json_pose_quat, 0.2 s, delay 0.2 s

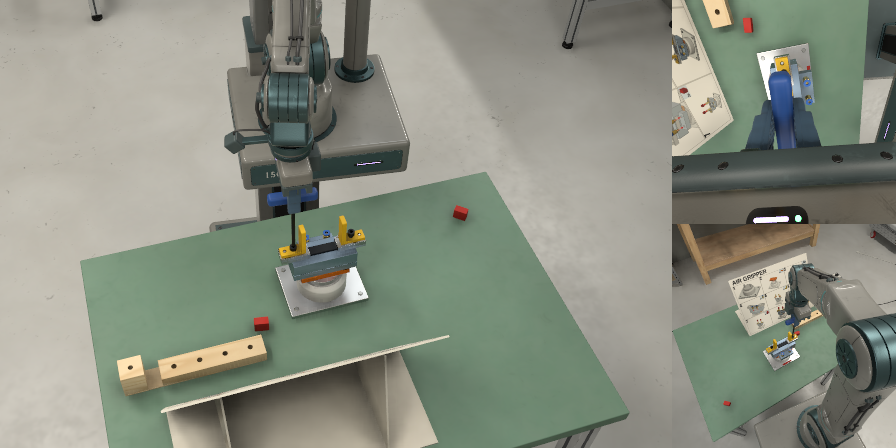R 435 -66 259, -1 1 -100, -100 -3 0, 17. Base. Camera 1357 -195 1292, -63 14 -76, 19 98 3
{"arm": {"position": [0.435, -0.066, 0.259], "rotation": [0.001, -0.716, 0.698, 0.005], "gripper": 0.017}, "base": [0.000, 0.000, 0.000]}

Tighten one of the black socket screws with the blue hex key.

{"arm": {"position": [0.435, -0.067, 0.258], "rotation": [0.003, -0.897, 0.443, 0.004], "gripper": 0.000}}
